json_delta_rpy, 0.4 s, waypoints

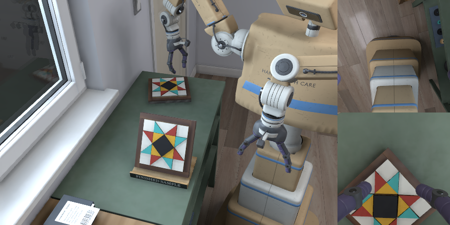R -67 -544 996, 4 21 -98, 98 -19 0, 53, tips 0 -35 146, 0 35 146. L 347 -10 1025, 0 0 -100, 0 -100 0, 126, tips 0 75 146, 0 -74 147. Base. Camera 1073 118 1730, -67 -43 -60, -52 85 -3

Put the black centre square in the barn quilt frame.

{"done": true}
